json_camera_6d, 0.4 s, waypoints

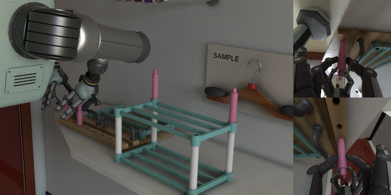R -266 44 1685, -37 71 60, -74 17 -65, 14, tips 0 -17 143, 23 89 140, 0 14 145, -23 88 141. L -336 22 1759, 35 93 -14, 73 -18 66, 13, tips 0 16 144, 23 -92 138, 0 -15 146, -23 -92 138. Base. Camera 593, 2 -96 -27
{"right": {"position": [-0.266, 0.044, 1.685], "rotation": [0.563, 0.688, -0.459, -0.738, 0.167, -0.654], "gripper": 0.014, "thumb": [0.000, -0.017, 0.143], "index": [0.023, 0.089, 0.140], "middle": [0.000, 0.014, 0.145], "ring": [-0.023, 0.088, 0.141]}, "left": {"position": [-0.336, 0.022, 1.759], "rotation": [-0.587, 0.334, 0.738, 0.730, -0.176, 0.660], "gripper": 0.013, "thumb": [0.000, 0.016, 0.144], "index": [0.023, -0.092, 0.138], "middle": [0.000, -0.015, 0.146], "ring": [-0.023, -0.092, 0.138]}, "base": [0.000, 0.000, 0.000]}

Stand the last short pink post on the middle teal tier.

{"right": {"position": [-0.265, 0.035, 1.682], "rotation": [0.562, 0.688, -0.460, -0.739, 0.167, -0.652], "gripper": 0.000, "thumb": [0.000, 0.010, 0.129], "index": [0.023, 0.081, 0.144], "middle": [0.000, -0.025, 0.119], "ring": [-0.023, 0.089, 0.140]}, "left": {"position": [-0.336, 0.015, 1.757], "rotation": [-0.586, 0.334, 0.738, 0.730, -0.177, 0.660], "gripper": 0.000, "thumb": [0.000, -0.011, 0.130], "index": [0.023, -0.085, 0.143], "middle": [0.000, 0.027, 0.118], "ring": [-0.023, -0.085, 0.142]}, "base": [0.000, 0.000, 0.000]}
